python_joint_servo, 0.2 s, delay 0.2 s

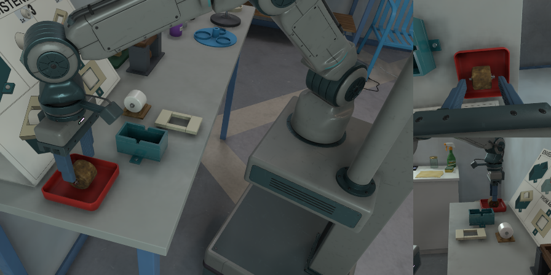R joints -64 43 -12 70 8 68 35, 399 521 62, 0 -1 -100, -29 96 -1, 58. Torso joints 378. Camera 10 794 515, 33 -68 -65, -86 -50 9
arm.servo_j([-1.114, 0.749, -0.209, 1.220, 0.147, 1.192, 0.613])
arm.gripper.move(0.058)
torso.move(0.378)

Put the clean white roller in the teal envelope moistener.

arm.servo_j([-1.062, 0.636, -0.216, 1.356, 0.133, 1.169, 0.543])
arm.gripper.move(0.064)
